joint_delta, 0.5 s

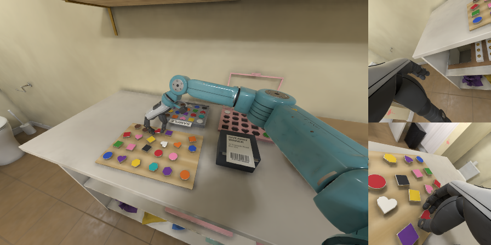R joints 102 32 -83 77 104 -61 -31, 628 -92 23, 1 2 -100, 32 95 2, 22, tips 16 28 124, 24 64 125, 6 67 126. L joints 54 112 -31 141 81 -55 48, 418 363 84, 0 0 -100, -100 0 0, 96, tips 15 12 123, 21 -106 124, 4 -106 125. Torso joints 157. Base. Head -24 38. Camera 217 -35 380, 72 -32 -62, -41 -91 0

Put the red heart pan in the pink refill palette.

R505500503500502494503485t499505499i499498500m500496499 B500500500 E501500
